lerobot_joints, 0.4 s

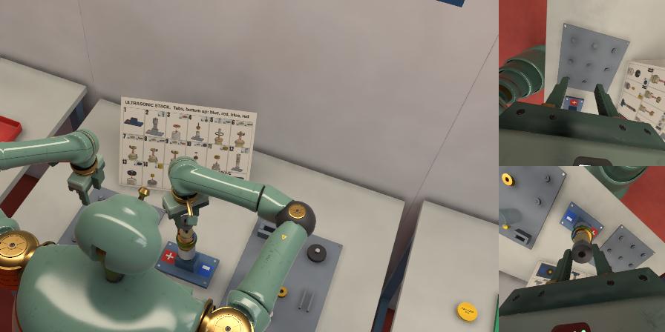R joints 100 15 -92 104 126 -106 76, 406 -5 246, 0 0 -100, -73 69 0, 37. L joints 90 64 -85 122 123 -111 3, 403 278 224, 0 0 -100, 100 -2 0, 50. Torso joints 336. Base. Camera -391 -360 1641, 59 15 -79, 33 -94 7
{"right_j1.pos": 100.3, "right_j2.pos": 14.6, "right_j3.pos": -92.4, "right_j4.pos": 104.1, "right_j5.pos": 126.4, "right_j6.pos": -106.3, "right_j7.pos": 76.5, "right_grip.pos": 33, "left_j1.pos": 89.6, "left_j2.pos": 63.7, "left_j3.pos": -84.5, "left_j4.pos": 122.3, "left_j5.pos": 122.6, "left_j6.pos": -110.7, "left_j7.pos": 3.1, "left_grip.pos": 45, "t1.pos": 336.4, "forward.pos": 0.0, "left.pos": 0.0, "turn_left.pos": 0.0}

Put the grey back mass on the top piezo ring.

{"right_j1.pos": 97.0, "right_j2.pos": 14.5, "right_j3.pos": -93.7, "right_j4.pos": 103.8, "right_j5.pos": 121.9, "right_j6.pos": -104.6, "right_j7.pos": 75.6, "right_grip.pos": 28, "left_j1.pos": 89.6, "left_j2.pos": 63.7, "left_j3.pos": -84.5, "left_j4.pos": 122.3, "left_j5.pos": 122.6, "left_j6.pos": -110.7, "left_j7.pos": 3.1, "left_grip.pos": 45, "t1.pos": 336.5, "forward.pos": 0.2, "left.pos": 0.2, "turn_left.pos": 0.0}
